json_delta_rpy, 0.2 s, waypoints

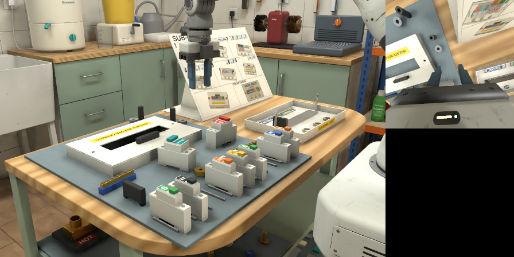R 658 -128 140, -1 0 -100, -25 -97 0, 42. Base. Camera -10 674 373, 62 -71 -34, -76 -65 -1

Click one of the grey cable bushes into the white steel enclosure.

{"arm": {"position": {"x": 31.7, "y": 20.4, "z": -28.3}, "rotation": {"roll": 0.0, "pitch": 0.0, "yaw": -1.5}}}
